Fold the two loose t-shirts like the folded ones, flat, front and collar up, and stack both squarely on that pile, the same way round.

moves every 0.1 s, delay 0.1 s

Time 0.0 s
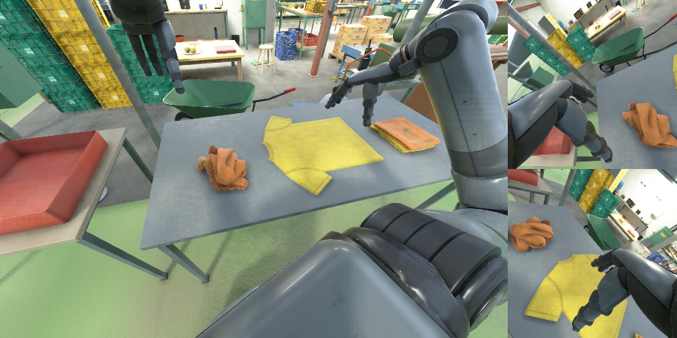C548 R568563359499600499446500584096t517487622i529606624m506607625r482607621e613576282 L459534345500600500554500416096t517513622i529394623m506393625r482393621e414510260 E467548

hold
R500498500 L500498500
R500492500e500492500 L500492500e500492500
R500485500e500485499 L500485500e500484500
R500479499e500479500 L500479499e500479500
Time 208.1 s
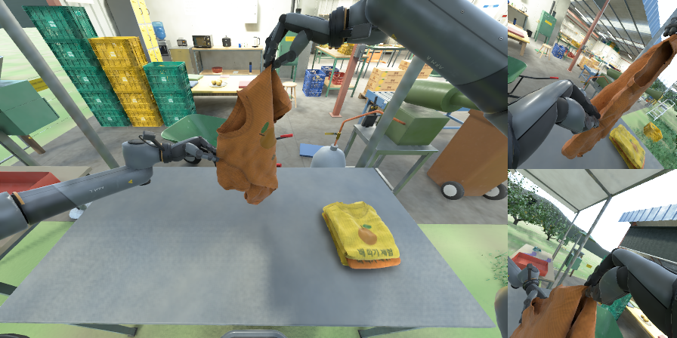C542 R511521369437577514432437538000t515538624i523547624m506550626r487548621e607533288 L471585361591533473471504404000t514461624i524452624m506449625r487453621e382559271 E500542

R502500501497504501500 L491492503501500502500
R503500501496505500500 L489489504502499502500
R503501501496505500500 L488489503502499502500
R503501501496506501500 L487488504501500503500
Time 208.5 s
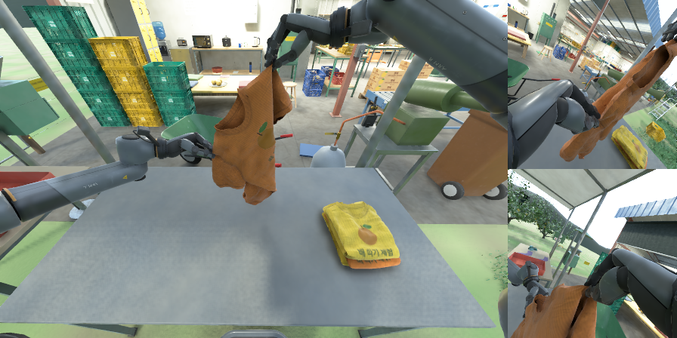C542 R512522370438577514435439546000t515538624i523547624m506550626r487548621e608532286 L467581362590536475471505404000t514461624i524452624m506449625r487453621e382556270 E500542

R504501501496506501500 L487487505501500503500
R504501501496506501500 L487485505502499503500
R503502501495506501500 L487485504502499503500
R504502501495507501500 L487484504502499503500
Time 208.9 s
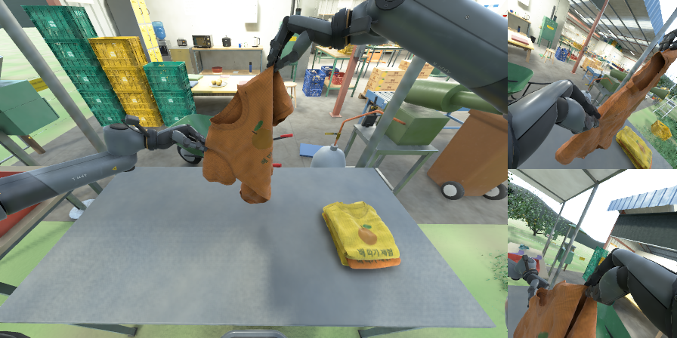C542 R514522370438577515440441554000t515538624i524547624m506550626r487548621e609531284 L462576364588540476472505404000t514461624i524452624m506449625r487453621e381553270 E500542

R504502502495507500500 L487483505502499503500
R503501502495507500500 L488482505502499503500
R504502502494508501500 L489482506503499504500
R504502502494508501500 L491482506502499504500
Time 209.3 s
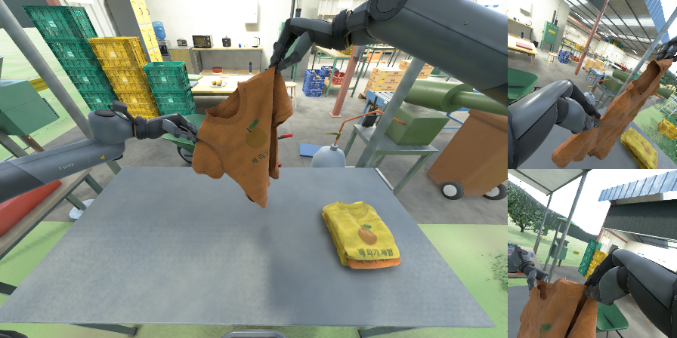C542 R516523371439578515448447567000t515538624i524547624m506550626r487548621e610527281 L455567367586546480473508404000t514461624i524452624m506449625r487453621e381548269 E500542

R504502502495507501500 L492481505502499503500
R503503502495507501500 L493480504503499503500
R503503502494507502500e501493495 L493480504504498504500
R503502502494506503500 L494479505504497504500
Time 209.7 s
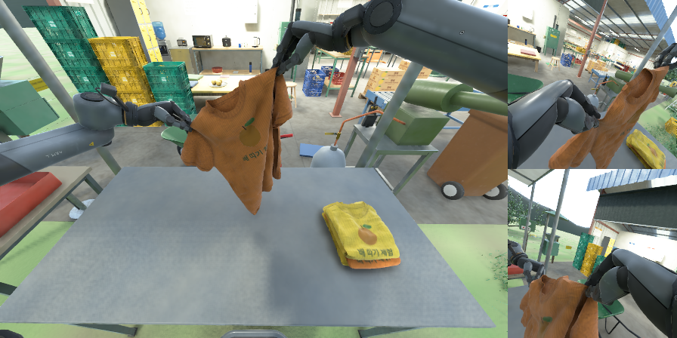C542 R517525372439578515456451575000t515538624i524548624m506550626r487548621e611526280 L452560369585551482474510404000t514461624i524452624m506449625r487453621e381545269 E500542

R504503502494506504500 L494479504505496504500
R504504502494506504500 L495479504505496503500
R504503502494506503500 L495479504504497503500
R503502502494506503500 L495479504504497504500
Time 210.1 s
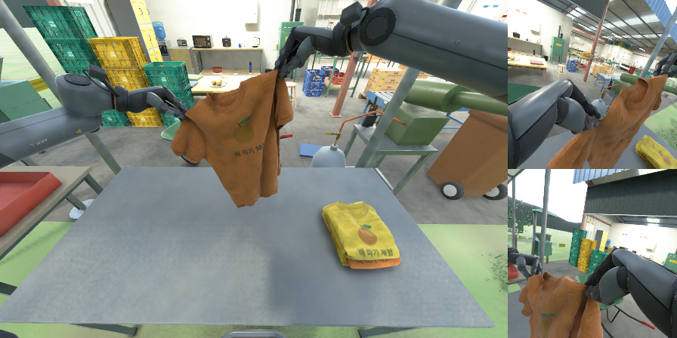C542 R518526373436576514465456583000t515538624i524547624m506550626r487548621e611524278 L450551371582556491479515403000t514461624i524452624m506449625r487453621e381541268 E500542

R502503503495506504500 L495479504504497504500
R502503502495506504500 L496479504504497503500
R503503502495506503500 L497480504504497503500
R503503502495505503500 L498481503504497503500
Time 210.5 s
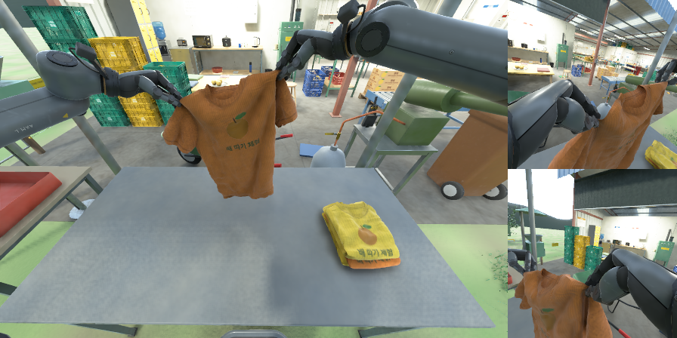C542 R519527374434574513475462589000t515538624i524547624m506550626r487548621e612524277 L448543374580561498482520404000t514461624i524452624m506449625r487453621e382538268 E500542

R503503502495505503500 L499481503504498503500
R503503502495505502500 L499482503503498502500e503487499
R502503501496504502500 L499483502503498502500e503484497
R501503501496504502500 L499484502503498502500e503486497
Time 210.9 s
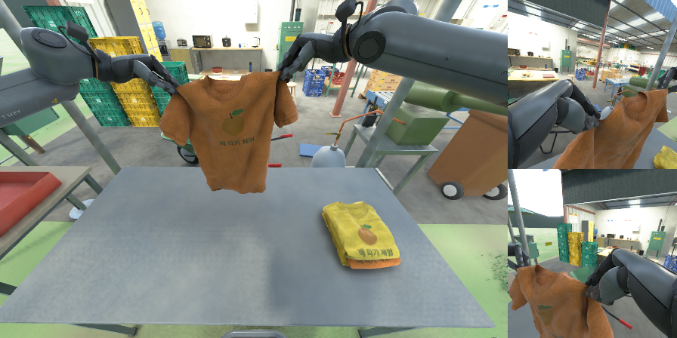C542 R521529375432572513483468593000t515538624i524547624m506550626r487548621e612523277 L447535375577564504485524404000t514461624i524452624m506449625r487453621e383534268 E500542

R501502501497504502500e499496498 L500486502502498502500e503489499
R501501501498502501500 L500492501
L500497500501499501500
hold
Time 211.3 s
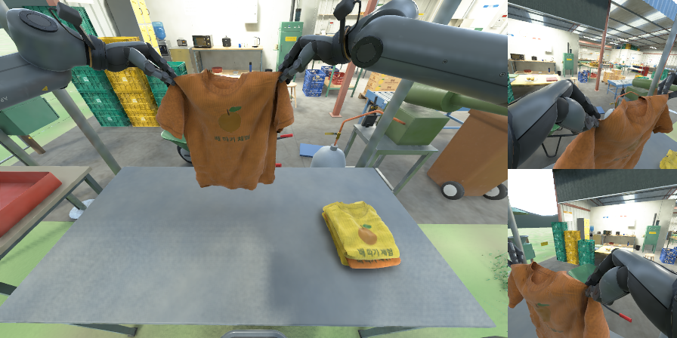C542 R521529376431571513488471595000t515538624i524547624m506550626r487548621e612522276 L447530376575565507486526404000t514461624i524452624m506449625r487453621e384529267 E500542

L500500500500500500500
hold
hold
R500500500
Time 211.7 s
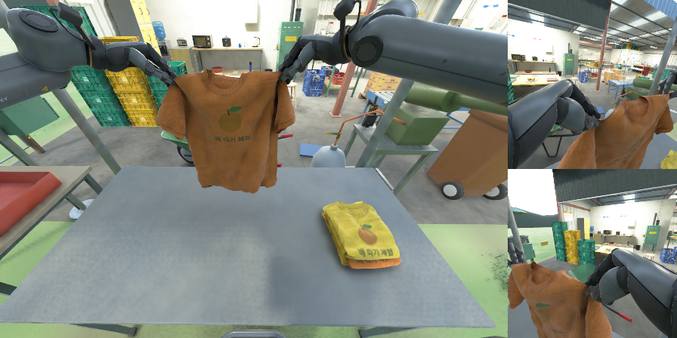C542 R521529376431571513488471595000t515538624i524547624m506550626r487548621e612522276 L447530376575565507486526405000t514461624i524452624m506449625r487453621e384529267 E500542

hold
hold
hold
hold
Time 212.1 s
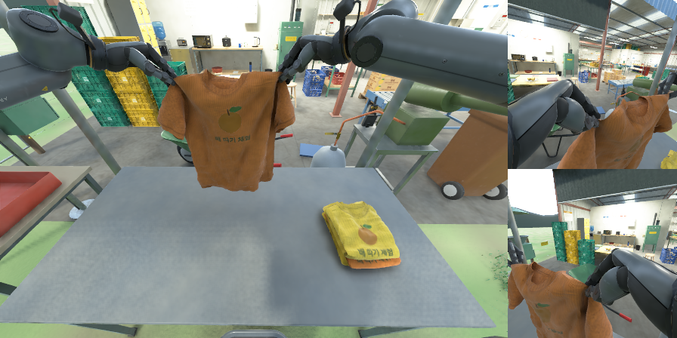C542 R521529376431571513488471595000t515538624i524547624m506550626r487548621e612522276 L447530376575565507486526405000t514461624i524452624m506449625r487453621e384529267 E500542

hold
hold
hold
hold
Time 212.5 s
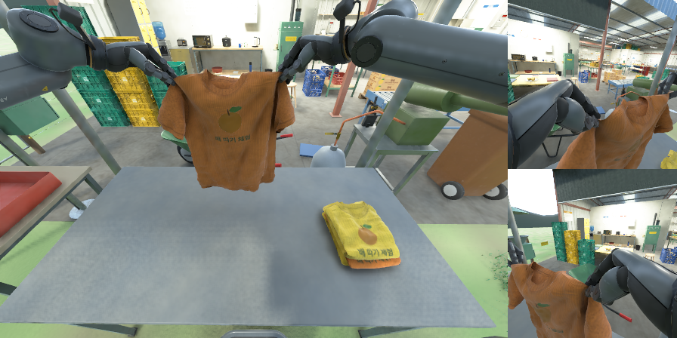C542 R521529376431571513488471595000t515538624i524547624m506550626r487548621e612522276 L447530376575565507486526405000t514461624i524452624m506449625r487453621e384529267 E500542

hold
hold
hold
hold
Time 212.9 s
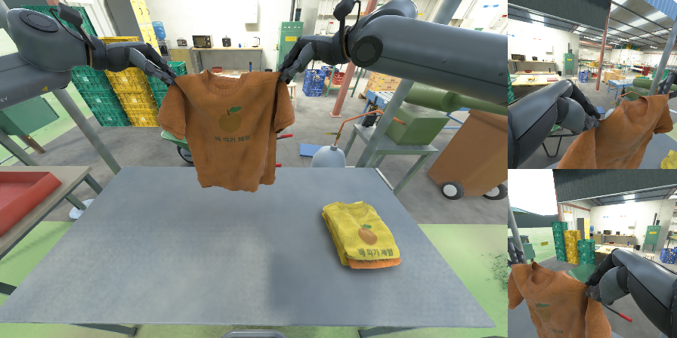C542 R521529376431571513488471595000t515538624i524547624m506550626r487548621e612522276 L447530376575565507486526405000t514461624i524452624m506449625r487453621e384529267 E500542

hold
hold
hold
hold
